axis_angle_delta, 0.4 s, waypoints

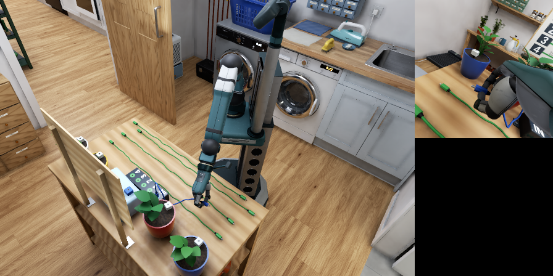R 183 636 94, -15 36 -92, 51 83 24, 3, tips 19 33 106, 18 57 108, 6 44 63. Base. Camera 171 1245 1038, 1 -73 -69, -100 -6 4

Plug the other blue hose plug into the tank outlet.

position: 8.9 -1.5 6.5; rotation: -0.08 -0.93 0.37 26.5; gripper: 0.0; thumb: 0.0 0.8 -0.4; index: 0.2 -0.9 -0.4; middle: 0.0 0.0 0.0
base: 0.0 0.0 0.0
